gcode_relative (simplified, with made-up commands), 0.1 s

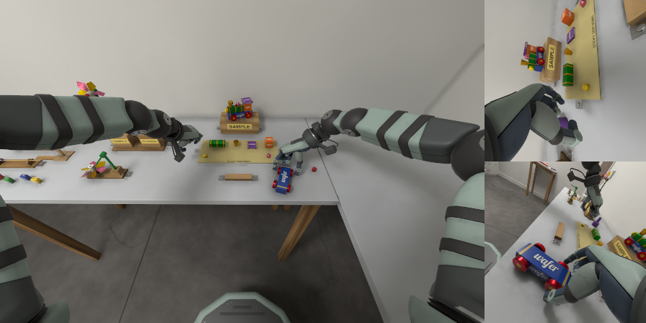R 517 -145 22, -32 11 -94, 32 95 0, 41, tips 12 2 105, 13 75 105, 6 37 56, -8 35 49. L 601 184 48, 21 26 -94, -76 65 1, 22, tips 14 -15 90, 13 -64 91, 5 -37 62, -8 -34 55. Base. Head 0 47. Camera 135 -1 473, 68 0 -73, 0 -100 0

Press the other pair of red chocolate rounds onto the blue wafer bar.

T1 G91 G1 X0.0 Y0.0 Z0.0 A0.0 B0.0 C0.0 S47.9
T1 M100 (middle) 0.0 -0.1 2.0
T1 M100 (ring) 0.0 -0.4 1.5
T2 G91 G1 X0.0 Y0.0 Z0.0 A0.0 B0.0 C0.0 S22.4
